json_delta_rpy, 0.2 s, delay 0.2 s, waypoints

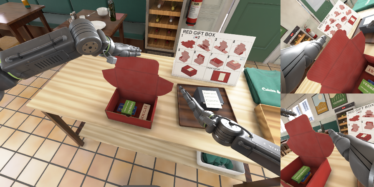R 448 -150 954, 27 86 -43, 96 -20 20, 25, tips 47 87 63, 23 121 81, 4 129 86, -15 122 82, -33 102 73. L 553 56 1085, 12 -10 -99, -76 63 -15, 25, tips 47 -87 62, 22 -120 82, 3 -129 86, -15 -122 82, -33 -100 75. Base. Head 0 50. Camera 130 -1 1417, 64 0 -77, 0 -100 0

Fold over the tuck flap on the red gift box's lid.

{"right": {"position": {"x": 11.4, "y": 9.5, "z": 0.5}, "rotation": {"roll": 17.1, "pitch": 9.0, "yaw": -9.5}, "grip": 0.32, "thumb": {"thumb_x": -0.2, "thumb_y": 0.1, "thumb_z": 0.0}, "index": {"index_x": -0.1, "index_y": 0.9, "index_z": -0.8}, "middle": {"middle_x": 0.1, "middle_y": -0.7, "middle_z": 0.7}, "ring": {"ring_x": 0.0, "ring_y": -0.9, "ring_z": 1.0}, "little": {"little_x": -0.3, "little_y": 0.6, "little_z": -1.1}}, "left": {"position": {"x": 16.0, "y": -3.5, "z": -1.7}, "rotation": {"roll": -0.4, "pitch": -0.7, "yaw": 0.1}, "thumb": {"thumb_x": 0.8, "thumb_y": 0.4, "thumb_z": -0.1}, "index": {"index_x": 0.1, "index_y": 0.0, "index_z": 0.0}, "middle": {"middle_x": 0.0, "middle_y": 0.9, "middle_z": -0.4}, "ring": {"ring_x": -0.1, "ring_y": 0.0, "ring_z": 0.0}, "little": {"little_x": -0.2, "little_y": -0.6, "little_z": -0.5}}, "base": {"forward": -0.1, "left": -0.1, "turn_left": 0.0}}
